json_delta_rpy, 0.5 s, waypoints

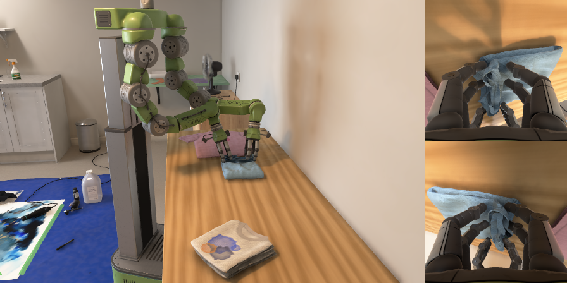R 397 30 39, 37 -18 -91, -30 91 -29, 30, tips 18 -24 147, 18 23 147, -18 23 146, -18 -23 146. L 511 67 40, -4 -32 -95, 29 -91 29, 34, tips 18 25 147, 18 -25 146, -18 -25 147, -18 25 147. Base. Camera 731 -1493 688, -24 91 -34, 97 26 -1

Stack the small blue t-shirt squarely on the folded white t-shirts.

{"right": {"position": {"x": -1.6, "y": 7.4, "z": 0.8}, "rotation": {"roll": 1.8, "pitch": 0.9, "yaw": 0.0}, "grip": 0.26, "thumb": {"thumb_x": 0.0, "thumb_y": -1.1, "thumb_z": 0.4}, "index": {"index_x": 0.0, "index_y": 2.3, "index_z": 0.5}, "middle": {"middle_x": 0.0, "middle_y": 2.5, "middle_z": 0.4}, "ring": {"ring_x": 0.0, "ring_y": -2.1, "ring_z": 0.4}}, "left": {"position": {"x": -2.6, "y": 7.9, "z": 0.6}, "rotation": {"roll": 1.9, "pitch": 0.6, "yaw": 0.0}, "thumb": {"thumb_x": 0.0, "thumb_y": 0.4, "thumb_z": -0.1}, "index": {"index_x": 0.0, "index_y": -0.2, "index_z": 0.0}, "middle": {"middle_x": 0.0, "middle_y": 0.2, "middle_z": 0.1}, "ring": {"ring_x": 0.0, "ring_y": -0.3, "ring_z": -0.1}}, "base": {"forward": 0.0, "left": -0.1, "turn_left": 0.0}}
